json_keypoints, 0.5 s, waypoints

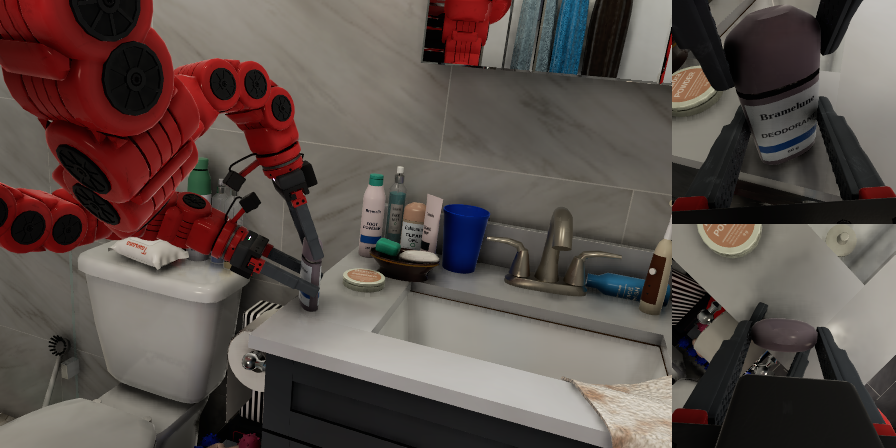R 632 -170 994, 24 -30 -92, -77 -64 0, 54. L 636 -177 928, 28 -88 -37, -95 -30 0, 53. Camera -229 -532 1314, 90 33 -29, 37 -93 8
{"right": {"points": [603.4, -134.4, 1105.0, 660.9, -146.1, 994.0, 604.0, -193.8, 994.3]}, "left": {"points": [602.3, -71.0, 973.4, 601.3, -188.1, 928.5, 670.6, -166.1, 928.5]}}

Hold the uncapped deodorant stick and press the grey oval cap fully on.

{"right": {"points": [603.1, -134.3, 1090.1, 657.1, -148.9, 979.1, 607.4, -190.5, 979.3]}, "left": {"points": [602.1, -71.0, 973.5, 605.9, -186.5, 928.4, 665.7, -167.5, 928.5]}}
